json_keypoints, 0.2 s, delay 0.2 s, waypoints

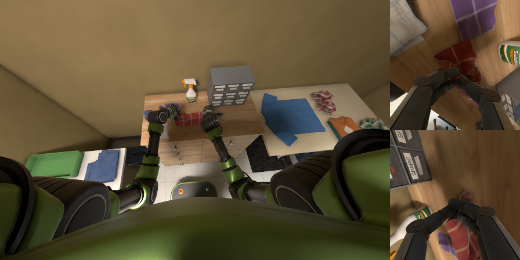R 587 -126 268, 46 -6 -88, -88 10 -47, 0, tips 0 -7 144, 12 -2 144, -12 1 146. L 588 76 268, 29 -20 -94, 77 -53 35, 0, tips 0 5 145, 12 -2 147, -12 -4 147. Base. Camera 97 -5 1015, 45 -4 -89, -8 -100 0
{"right": {"points": [531.2, -119.2, 373.7, 595.6, -126.9, 272.2, 578.0, -125.0, 262.8], "thumb": [0.0, -6.6, 143.6], "index": [11.5, -2.1, 143.7], "middle": [-11.5, 1.2, 146.2]}, "left": {"points": [553.4, 99.5, 380.9, 595.6, 70.8, 271.9, 580.1, 81.4, 264.9], "thumb": [0.0, 4.9, 145.3], "index": [11.5, -2.3, 146.6], "middle": [-11.5, -4.3, 146.6]}, "base": [0.0, 0.0, 0.000]}

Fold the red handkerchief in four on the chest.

{"right": {"points": [488.6, -124.2, 343.3, 555.7, -132.2, 243.6, 538.4, -130.3, 233.8], "thumb": [0.0, 10.9, 134.0], "index": [11.5, -12.0, 138.1], "middle": [-11.5, -15.6, 137.8]}, "left": {"points": [515.9, 94.1, 351.9, 556.2, 66.6, 241.8, 540.6, 77.3, 235.2], "thumb": [0.0, -17.0, 132.8], "index": [11.5, 14.8, 137.8], "middle": [-11.5, 12.5, 137.7]}, "base": [-0.2, 0.0, 0.000]}
